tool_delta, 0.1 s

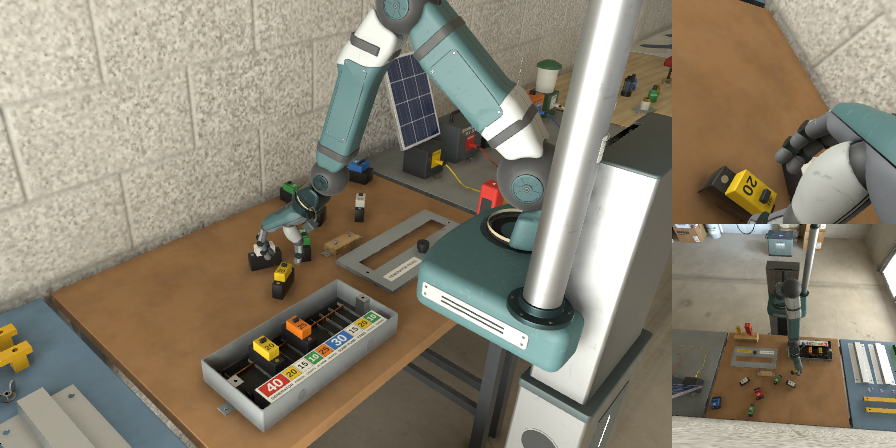R -102 697 1059, 6 100 6, -93 3 36, 52, tips 15 13 124, 21 80 125, 4 80 125. Base. Camera 1588, 1 50 86, 100 -2 0

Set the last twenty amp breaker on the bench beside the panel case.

R493502493515520530504t500498500i500502500m500502500 B500500500
